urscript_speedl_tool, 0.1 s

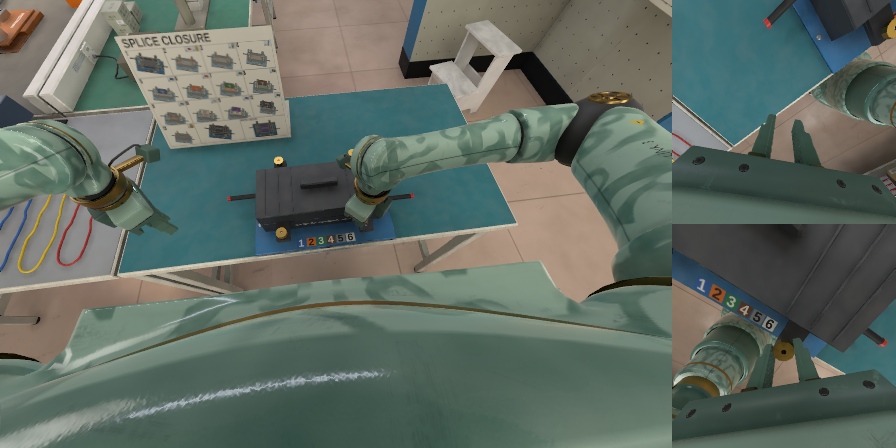R 68 500 239, -1 100 1, 61 0 79, 27. L -357 430 190, 1 100 1, 72 0 -69, 24. Base. Camera 614, 0 92 40, 100 0 0

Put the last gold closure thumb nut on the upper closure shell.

speedl(in_tool([-0.017, 0.012, 0.009, 0.00, 0.00, 0.00]), a=5) # right
rq_move(216) # right
speedl(in_tool([0.000, 0.000, 0.000, 0.00, 0.00, 0.00]), a=5) # left
rq_move(199) # left
set_base([0.000, 0.000, 0.00])
